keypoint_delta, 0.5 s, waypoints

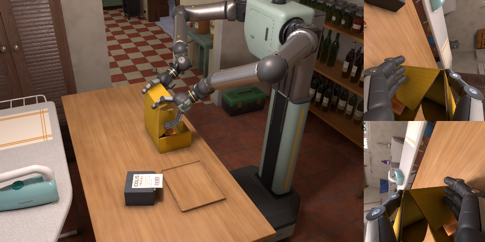R -160 801 1459, -72 51 -47, 20 80 57, 81, tips 0 -51 145, 23 48 147, 0 48 147, -23 46 147. L -87 802 1277, -84 52 -17, -55 -79 26, 80, tips 0 50 144, 23 -47 147, 0 -48 146, -23 -46 147. Base. Camera 998, 0 54 84, 100 0 0

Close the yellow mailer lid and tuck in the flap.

R539536519502472495475472485t500503500i500500500m500500500r500501500 L541536515499472503474472491t500499501i500499500m500500500r500499500 B500500500
